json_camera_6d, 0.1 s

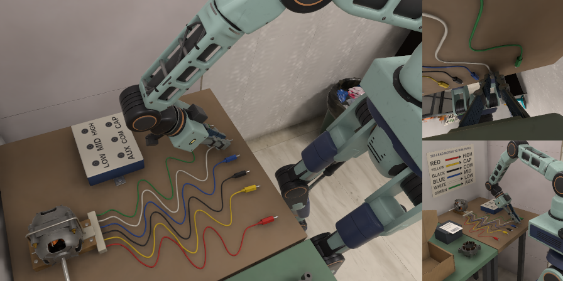R 23 -1 855, 55 21 81, -46 -74 50, 12. Base. Camera 705, 10 -60 -79
{"arm": {"position": [0.023, -0.001, 0.855], "rotation": [-0.699, 0.644, 0.310, -0.456, -0.736, 0.501], "gripper": 0.012}, "base": [0.000, 0.000, 0.000]}

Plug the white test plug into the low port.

{"arm": {"position": [0.018, -0.015, 0.832], "rotation": [-0.747, 0.613, 0.256, -0.443, -0.746, 0.497], "gripper": 0.000}, "base": [0.000, 0.000, 0.000]}
